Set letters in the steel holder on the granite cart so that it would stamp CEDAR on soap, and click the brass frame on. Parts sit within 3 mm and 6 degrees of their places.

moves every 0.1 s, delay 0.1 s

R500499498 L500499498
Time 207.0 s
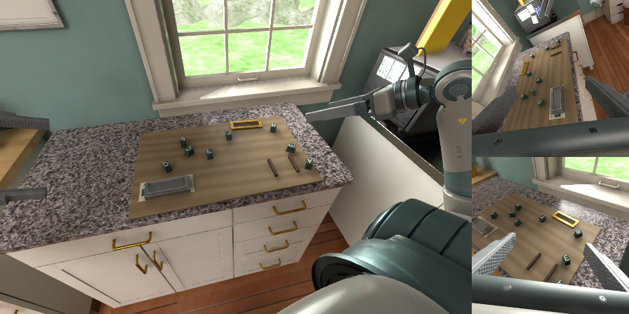C545 R557582374435555552570518569128e630613299 L416566314576546546532534412128e355600230

B502505500
B506517500
B511533500
B515544500
R493496497 B516546500
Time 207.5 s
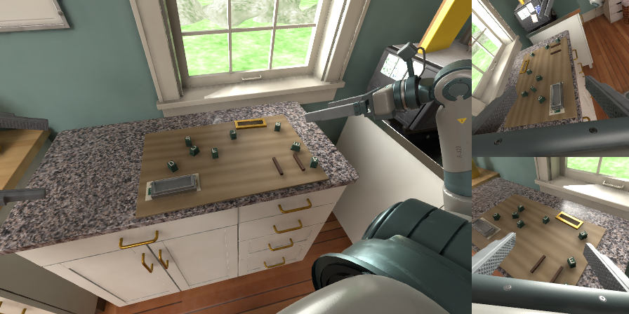C545 R556582374434555551570519569128e630612299 L415566314576546546532534412128e355600229

B513538500
B508523500
hold
hold
hold
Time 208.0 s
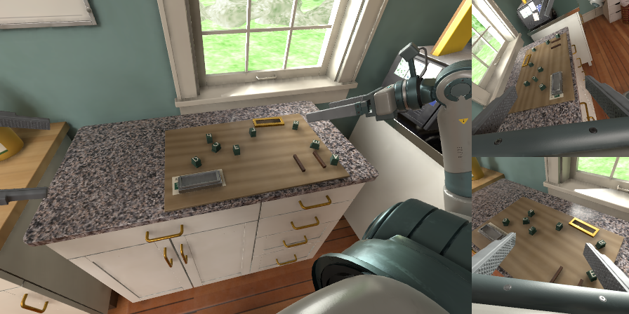C545 R558581375435556552570518569128e632613299 L417566314576546546532534412128e356600230

hold
L494501498
hold
hold
hold
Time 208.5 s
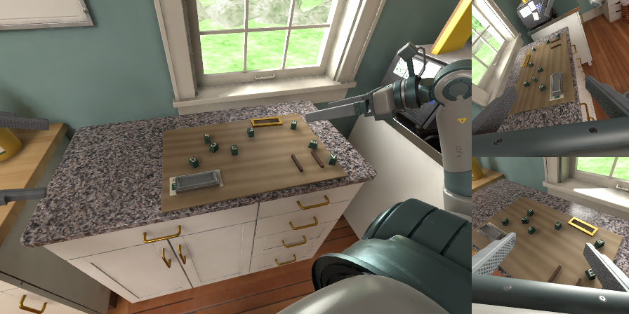C545 R557582375435556551570518569128e631613299 L416567314576546546532534412128e355600230

hold
hold
hold
hold
R497505506500503499460
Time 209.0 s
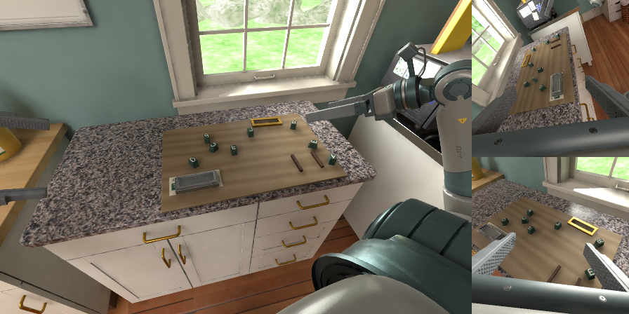C545 R557582375435555551570518569128e630613299 L416566314576546546532534412128e355600230

R495512514499506498460
R492522525497511497460
R490529534496515495476
R488536543494521494500
R488540549493526493500
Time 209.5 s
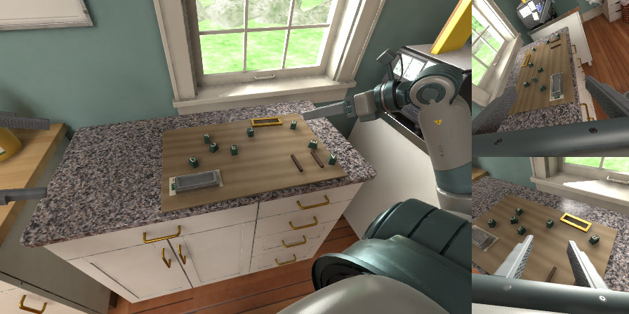C545 R555589383443560557578518560064e631612300 L416566314576546546532534412128e355600230

R489542552492529493500
R490541552491531493500
R493534544492528494500
R496525533493524496500e498455540
R499518524494520497500e500454533
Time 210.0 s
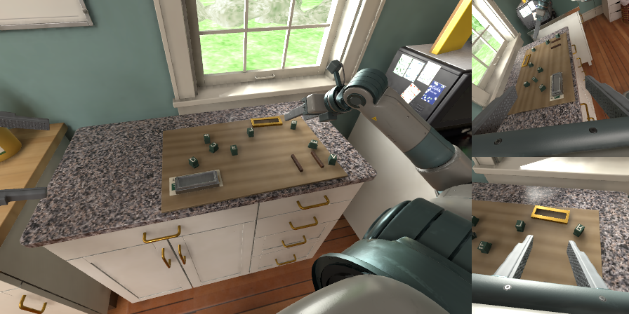C545 R550605403472571565596515524064e631599314 L416566314576546546532534412128e355600229

R500514519495517498500e498454530
R500514518495516498500e494459530
R500514518495516499500e489470529
R502513518494516499500e482485529
R503512517494517499500e474506528
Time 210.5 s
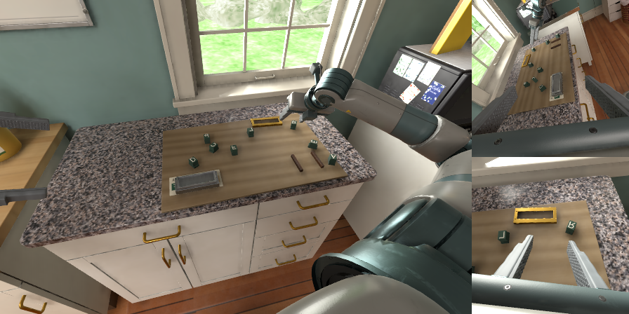C545 R550612411490577563599513500064e629582327 L416566314576546546532534412128e355600229

R502511516493517500500e468521527
R500511515493517500500e462529527
R500511515493518500500
R501513518491524501500
R503516522488533502500
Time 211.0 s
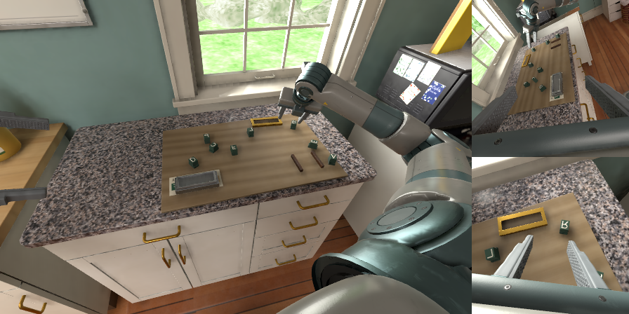C545 R551617418504583556596512475064e618588337 L416566314576546546532534412128e355600229

R504516524485541504500e439509541
R506515523483545506500e447488541
R508510519484547508500e461470536
R511506515486547510500e471463530
R513502511488547513500e480461524
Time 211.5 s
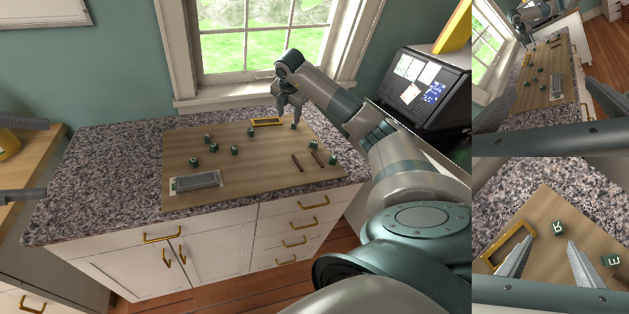C545 R553624427522593529567507426064e598590351 L416566314576546546532534412128e355600229

R514500510490548514500e487463517
R514499508492547516500e492470512
R513499508494546517500e493483508
R512499507496542516500
R510500506498537514500
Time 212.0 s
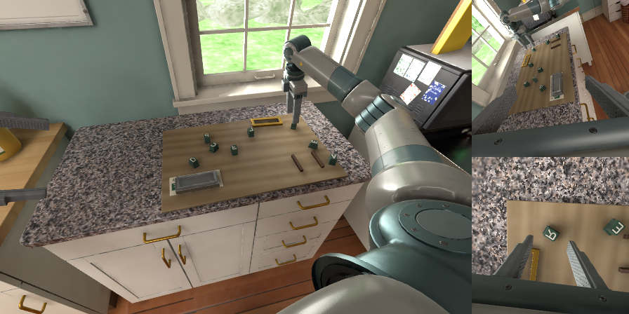C545 R559624432513599503507502400064e593576358 L416566314576546546532534412128e355600229

R508500504499528511500
R505500502500519507500
R503500501501511504500
R501499500501506502500
hold
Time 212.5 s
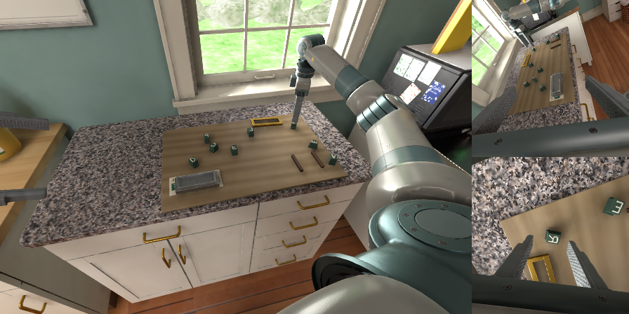C545 R561625434501600500475500403064e593576357 L416566314576546546532534412128e355600229

hold
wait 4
R500497497
R500497496
hold
hold
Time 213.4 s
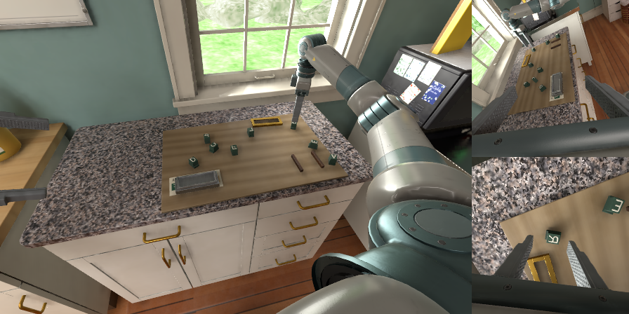C545 R561625433500600500473500404064e594576357 L416566314576546546532534412128e355600229

hold
hold
R498506497500501500482
R497514495
R497521495
R498522496500501500500
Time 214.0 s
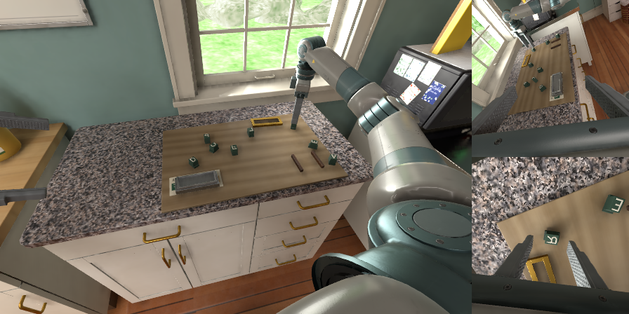C545 R561627432500600500472500404064e595577356 L416566314576546546532534412128e355600229

R499519497
R499514498
hold
hold
R500500498
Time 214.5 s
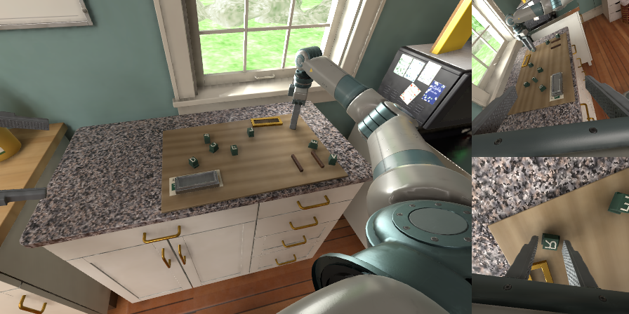C545 R560634432500600500472500404046e595580355 L416566314576546546532534412128e355600229

hold
hold
hold
R500498499500500500460
R500498499500500500460
R500498499500500500466
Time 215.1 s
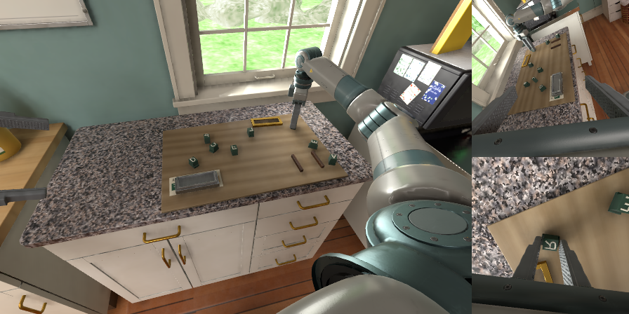C545 R561634432500600500472500404025e595580355 L416566314576546546532534412128e355600229

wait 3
R499496498
R499491498
R500480498
R500465498
R496460495500496500500
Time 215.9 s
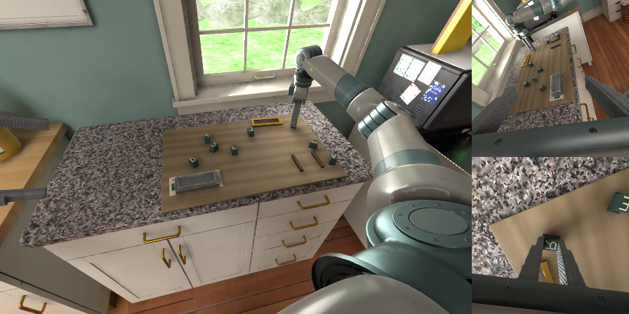C545 R560632432500600500472500404025e595580355 L416566314576546546532534412128e355600229

R488467490500488500500
R478478482500477500500e502489501
R468486473500466500500e505491499
R460488467500458500500e506488499
R455489462500453501500e504490500
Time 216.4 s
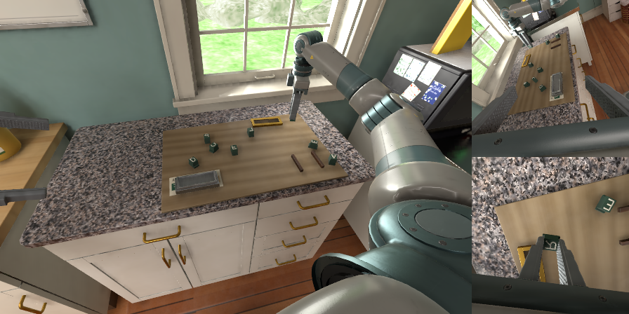C545 R555621428500600500491500400025e596575356 L416566314576546546532534412128e355600229

R453490460499451501500e499493502
R452491459499450501500e496491504
R452492459499450500500e491493506
R452492460499449500500
R451493460499449500500e485496508
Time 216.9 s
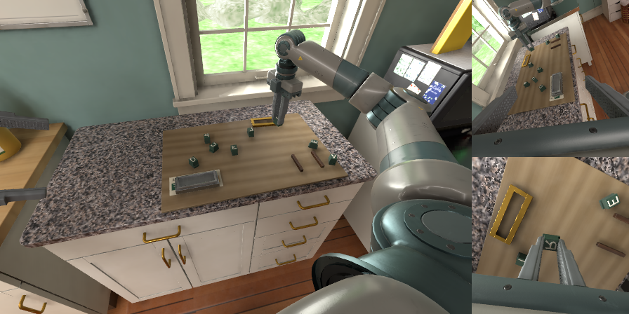C545 R537618414500600500554500416025e597571356 L416566314576546546532534412128e355600229

R451494460499449501500e484493509
R452495460500450501500
R452495460500450501500e478494511
R452496460500450500500e475493512
R452498460499450500500e471493513
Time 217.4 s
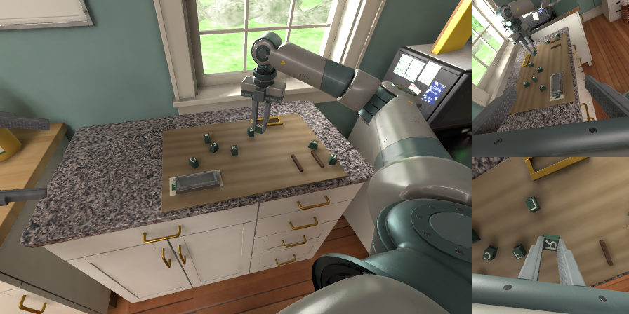C545 R519616398500600500595500470025e592569360 L416566314576546546532534412128e355600229

R452498460499450500500
R452499460499450500500e468497512
R453500460500449500500e466494512
R453501460500450501500e462493512
R453502460500450501500
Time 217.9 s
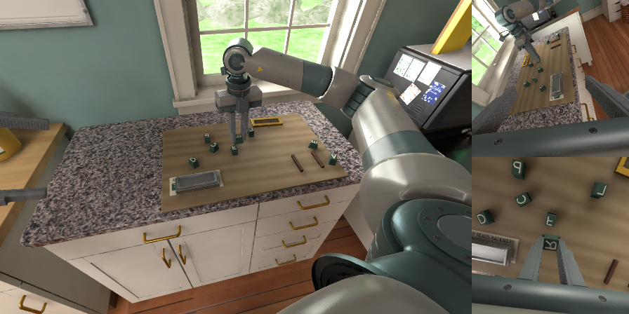C545 R500616383501600500593499538025e580566364 L416566314576546546532534412128e355600229

R452502460499450501500
R452503461499449500500
R452504461500449500500
R453505461500450500500e452493507
R454505461500451500500e452492505
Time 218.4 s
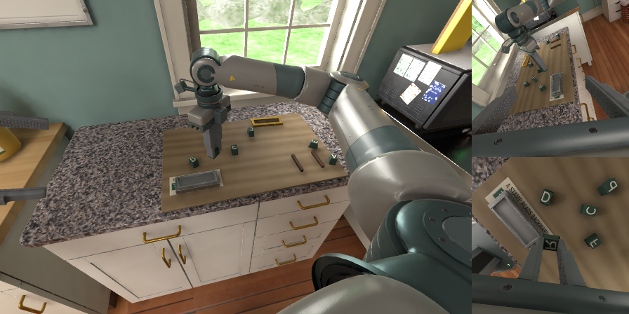C545 R481617368500600500547500588025e564566368 L416566314576546546532534412128e355600229

R458505464500455500500e456491504
R463506468500460501500
R471505475500469501500
R480504482499478501500
R488502489500486500500
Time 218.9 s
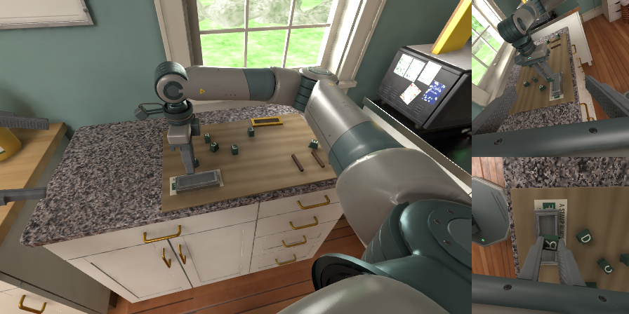C545 R464619355500600500489500599025e547564370 L416566314576546546532534412128e355600229

hold
R498500497500497500500
hold
hold
hold
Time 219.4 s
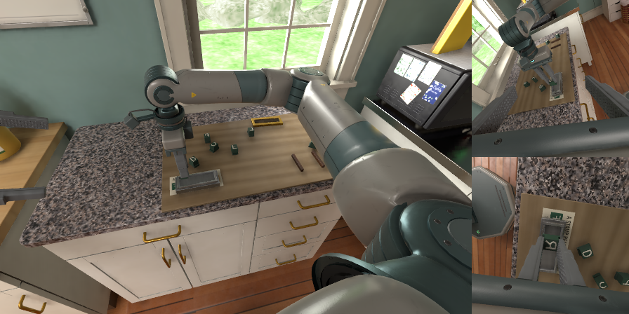C545 R461620352500600500476500597025e543564370 L416566314576546546532534412128e355600229

hold
hold
R502500500
hold
hold
R502499500
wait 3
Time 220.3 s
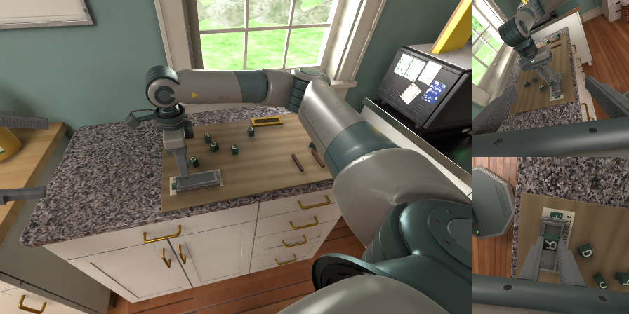C545 R461620352500600500477500597025e543564370 L416566314576546546532534412128e355600229

R499502500
R497506500
R495511500
R494513499
R495514498
R496513498
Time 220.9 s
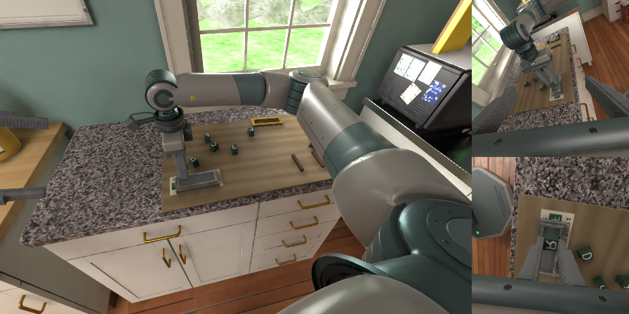C545 R460623352500600500477500597025e542566370 L416566314576546546532534412128e355600229

R498512498
R499510499
R500509499
R501507500
hold
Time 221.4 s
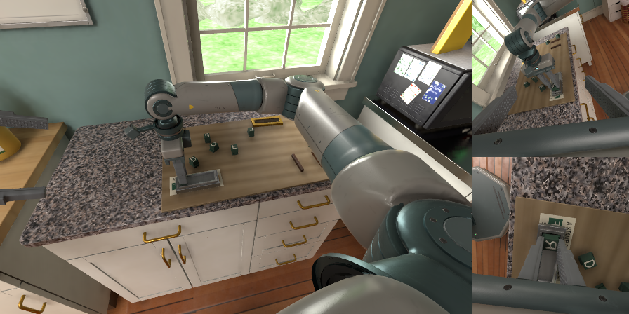C545 R459628352500600500477500597025e541569369 L416566314576546546532534412128e355600229

R501502500
hold
hold
R501499499500500500521
hold
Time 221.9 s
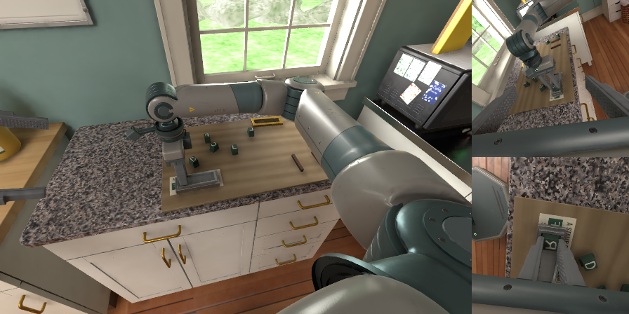C545 R459629352500600500477500597026e541569369 L416566314576546546532534412128e355600229

hold
hold
R501495499
R500489499
R500480499
R500470499
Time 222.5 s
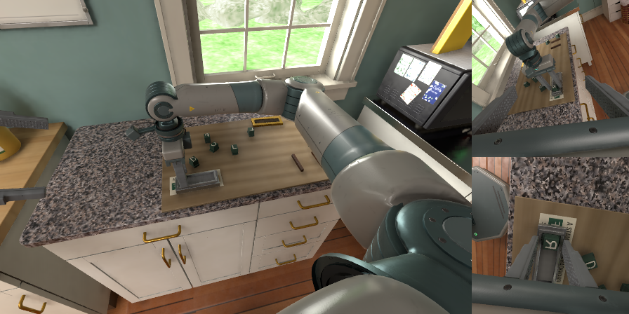C545 R459628352500600500477500597046e541569369 L416566314576546546532534412128e355600229

R507469500500504500500
R516476502500512500500
R531485506500524500500
R545491509500536500500
R557493512500545500500
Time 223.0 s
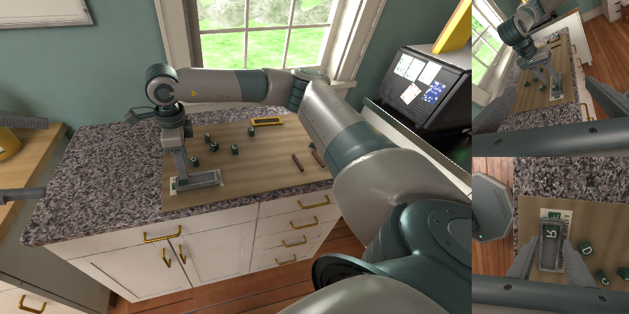C545 R462619353500600500487500599046e545564370 L416566314576546546532534412128e356600229

R563495513500551500500
R566496513500553500500
R566496513500554500500
R567497513500554500500e568494484
R567497513500555500500
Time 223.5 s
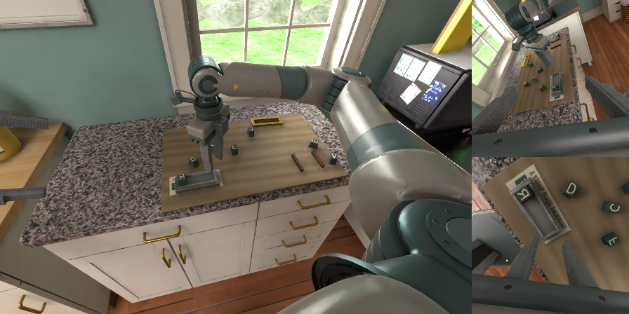C545 R486617358500600500551500586046e569563368 L416566314576546546532534412128e355600229

R567498513500555500500
R566499513499555499500
R566500513499554499500
R566501514499554499500
R566502513500554499500
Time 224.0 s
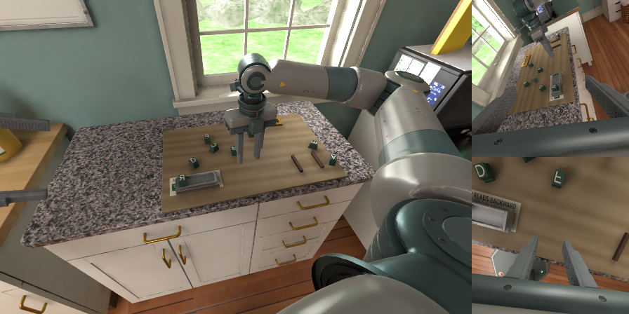C545 R512618364500600500596501528046e596562359 L416567314576546546532534412128e355601229

R566503513500554500500
R566503513501554500500
R566504513500554500500
R566505513500554499500
R566506513500554499500
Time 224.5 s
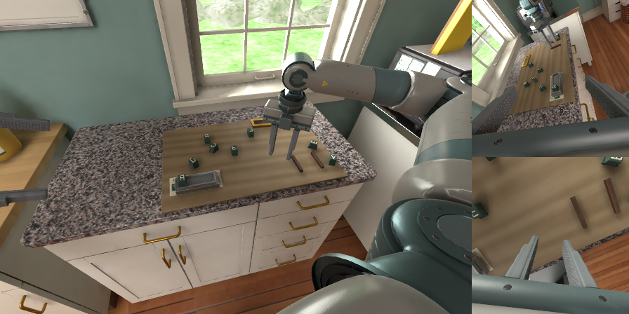C545 R540620370499600500586501449046e622558340 L416567314576546546532534412128e355601229

R566507513500554499500
R566507513500554499500
R566508513500554500500
R564508513501553500500e525491466
R560509511501549499500e521493470
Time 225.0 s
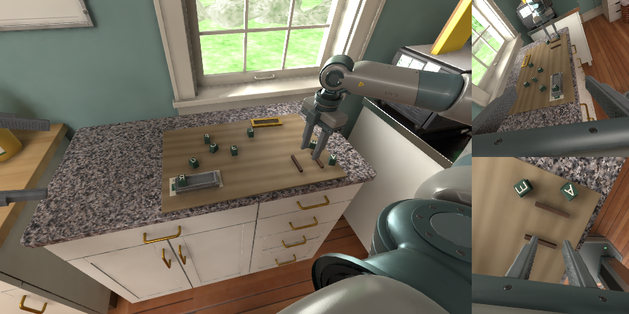C545 R563622375499600499536500407046e633554327 L416567314576546546532534412128e355601229

R552508510501543499500e515497477
R541507508500534499500
R529505505500524500500
R518503502500515500500
R509501501
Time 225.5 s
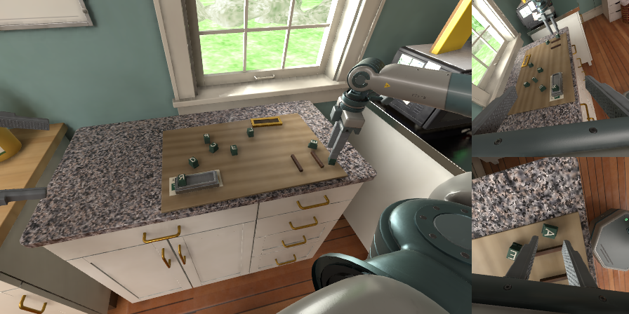C545 R583626380500600500480500402046e640552317 L416566314576546546532534412128e355600229

hold
R501499499
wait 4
R499498498
R498498498
hold
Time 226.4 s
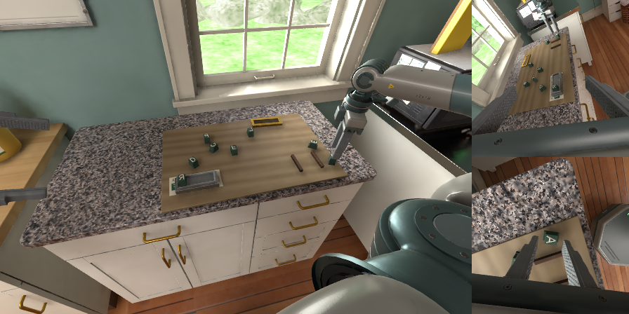C545 R585626380500600500474500404046e641551316 L416566314576546546532534412128e355600229

hold
hold
hold
R500505499
R499512499
R499518499
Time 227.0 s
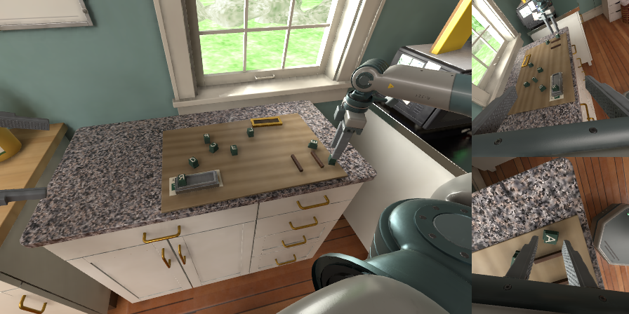C545 R585626380500600500474500404046e641551316 L416566314576546546532534412128e355600229

R499519498
R500516498
R500512498
hold
R500503499
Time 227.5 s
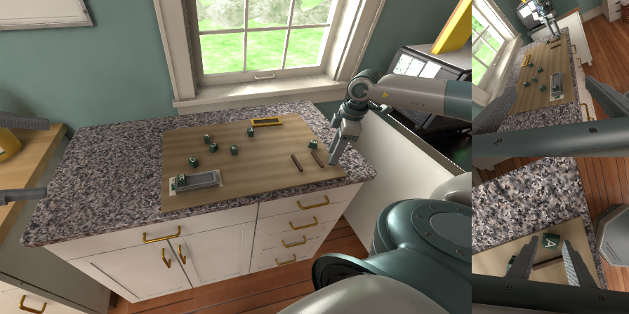C545 R585633380500600500474500404046e640552316 L416566314576546546532534412128e355600229

hold
hold
hold
R500499498500501500460
R500499498500501500460
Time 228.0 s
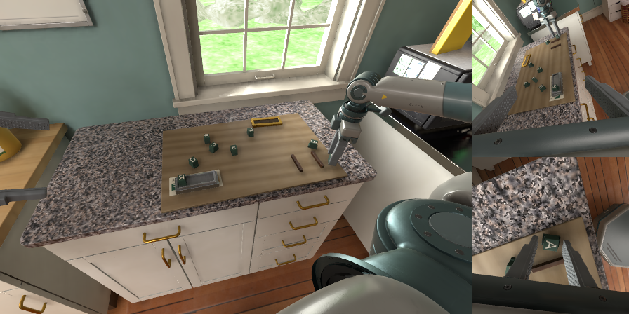C545 R585634380500600500474500404043e640552317 L416566314576546546532534412128e355600229

R500499498500501500473
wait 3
R500498499
R500494499
R500487499
R499472499
R498460498501498500500
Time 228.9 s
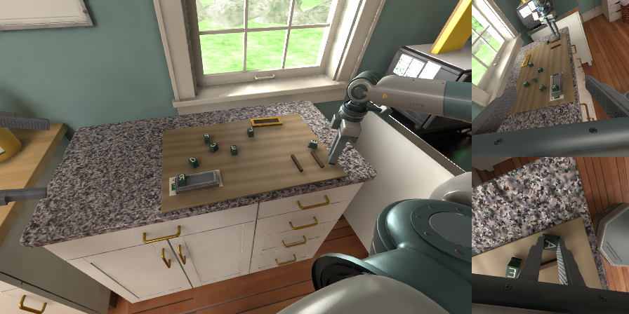C545 R585633380500600500473500404025e640552316 L416566314576546546532534412128e355600229

R490462496501491500500
R480473494500482500500
R465483491500469499500
R453488489500459499500
R444489487500452500500
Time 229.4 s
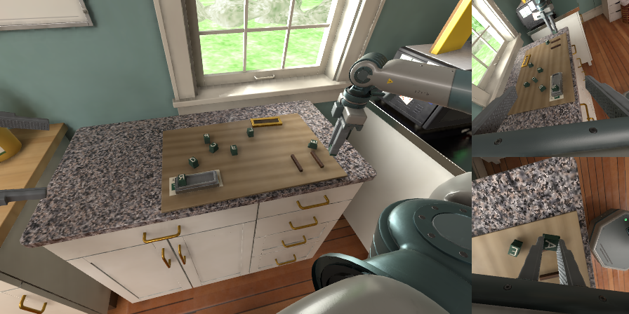C545 R580622379500600500488500401025e639551318 L416566314576546546532534412128e355600230

R440490486500448500500
R439490485500447500500
R438491485500446500500
R438492485500446500500
R438493485499446500500e462509542
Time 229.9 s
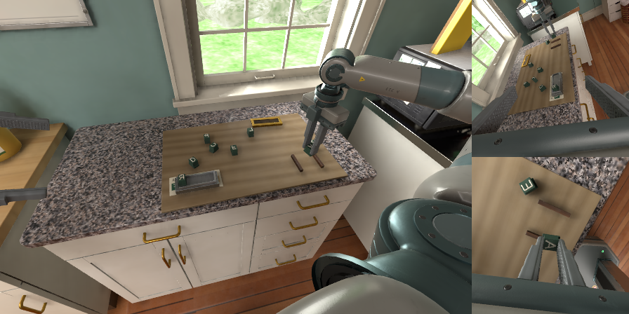C545 R557618374500600501554500416025e630555331 L416566314576546546532534412128e355600229

R438494485499446500500e458508542
R438494485500446500500e455506541
R438496484500446501500
R438496485500446501500
R439497485500446501500
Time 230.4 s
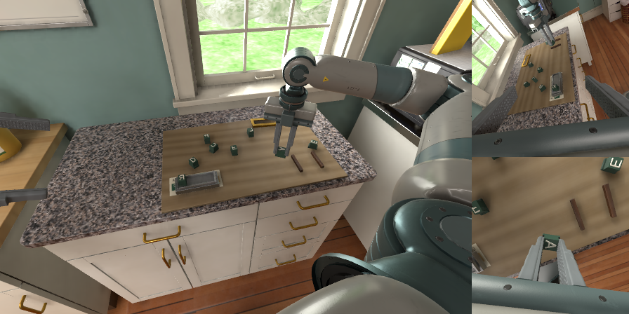C545 R533616369500600500597500475025e614559347 L416567314576546546532534412128e355600229

R438499485500446500500
R438500485500446500500
R438501485500446500500e438506530
R438502485500445500500e437505527
R439502485500445501500e437503523
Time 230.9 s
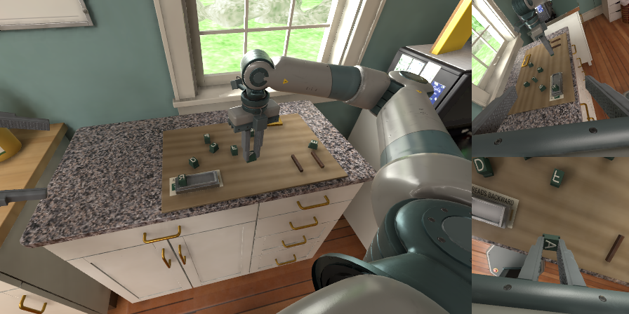C545 R509616363501600500588500547025e592562360 L416567314576546546532534412128e355600229

R439503485500445501500
R439504485500446501500
R440505485500447501500
R442506486500449500500
R448506487500454500500
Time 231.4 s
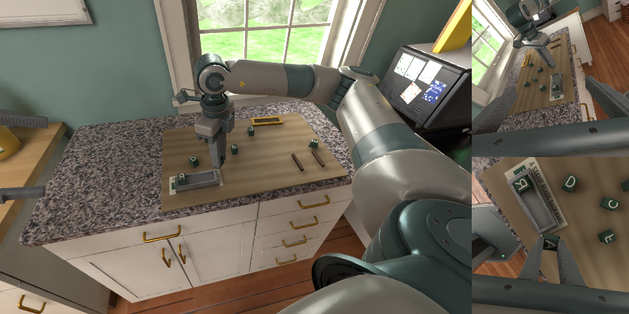C545 R485617358500600500532500595025e568563368 L416565314576546546532534412128e355599230

R456506489500461501500
R468505492500471501500
R479504494500480501500
R489502496
hold
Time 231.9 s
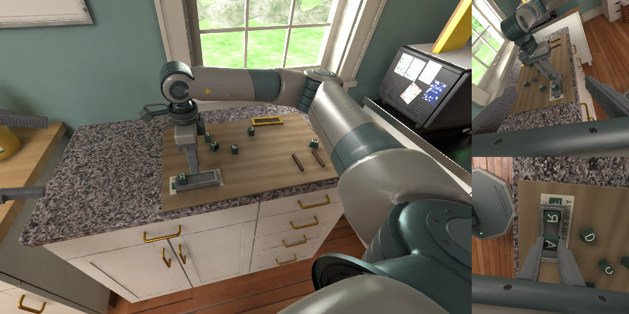C545 R468619354501600499482501598025e550565370 L416565314576546546532534412128e355599230

R499499499500498501500
R500499499
hold
hold
hold
hold
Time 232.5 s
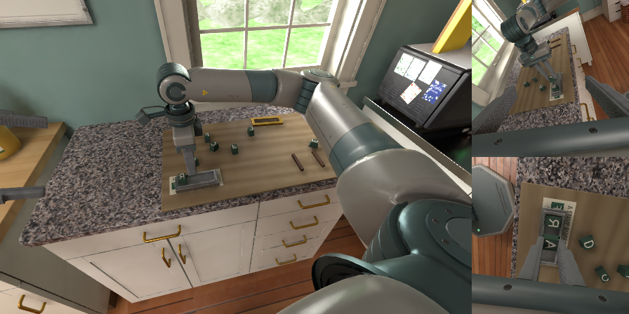C545 R467620354500600499477500597025e549565370 L416565314576546546532534412128e355599230

R501499500
R502500500
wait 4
R499502499
R498506499
R496510498
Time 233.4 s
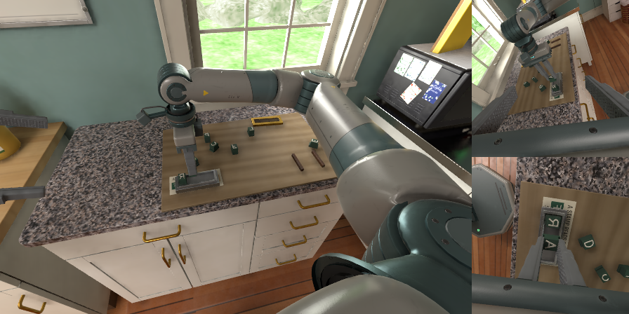C545 R467620354500600499477500597025e549565370 L416565314576546546532534412128e355599230

R494513498
R495513497
R496513498
R498512498501500500500
R499511499
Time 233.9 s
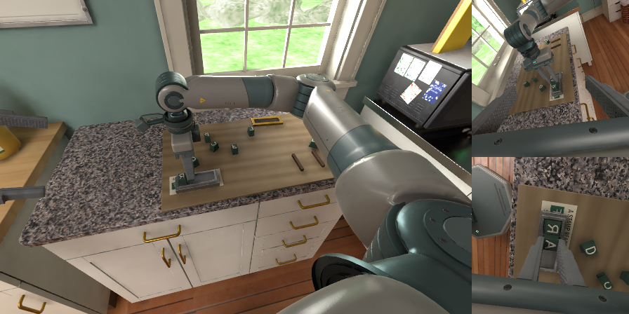C545 R465625353500600499477501597025e548568369 L416565314576546546532534412128e355599230

R500509499
R500507499
hold
hold
R501500499
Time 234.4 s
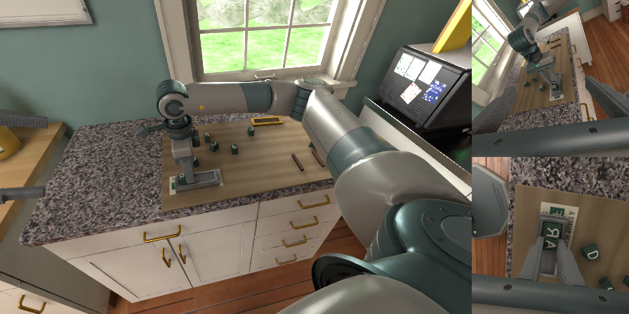C545 R464629353500600500477500597025e547570369 L416565314576546546532534412128e355599230

hold
hold
R501499499500500500521
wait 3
R501496500
R501489500
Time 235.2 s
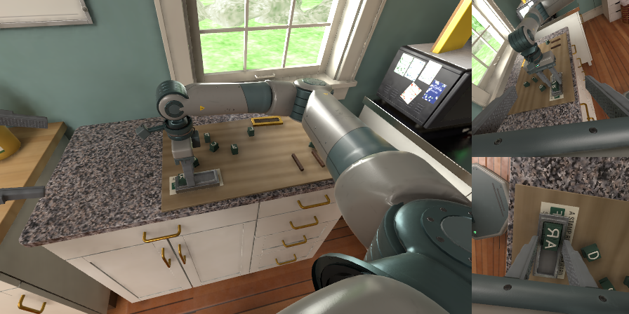C545 R464629353500600500477500597046e547570369 L416565314576546546532534412128e355599230

R501480499
R501470499
R500469500500504500500
R500476503500512500500
R500486506500523500500
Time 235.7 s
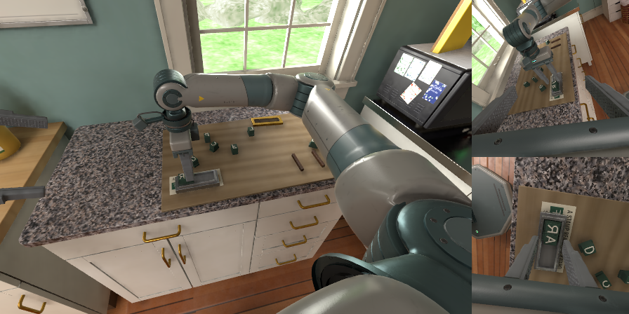C545 R464621353500600500478500597046e547566370 L416565314576546546532534412128e355599230

R499492509500534500500
R499494512500543500500
R499495513500548500500
R499496513500550500500
R499498513500551500500
